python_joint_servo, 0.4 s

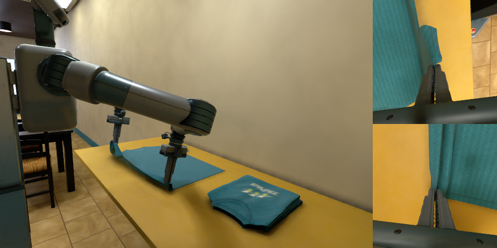R joints 70 47 -96 110 -97 81 -26, 460 -248 854, -25 0 -97, 97 0 -25, 4. L joints 90 50 -113 130 -95 74 -12, 404 242 935, -17 0 -98, -98 1 17, 3. Torso joints 799. Base. Camera -56 -977 1293, 64 75 -18, 76 -64 3
right.servo_j([1.217, 0.824, -1.678, 1.922, -1.699, 1.421, -0.457])
right.gripper.move(0.004)
left.servo_j([1.575, 0.881, -1.979, 2.261, -1.660, 1.292, -0.207])
left.gripper.move(0.003)
torso.move(0.799)
base.move(0.000, 0.000, 0.000)

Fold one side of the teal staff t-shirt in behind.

right.servo_j([1.252, 0.762, -1.683, 1.763, -1.563, 1.477, -0.566])
right.gripper.move(0.000)
left.servo_j([1.605, 0.811, -1.926, 2.014, -1.470, 1.355, -0.418])
left.gripper.move(0.000)
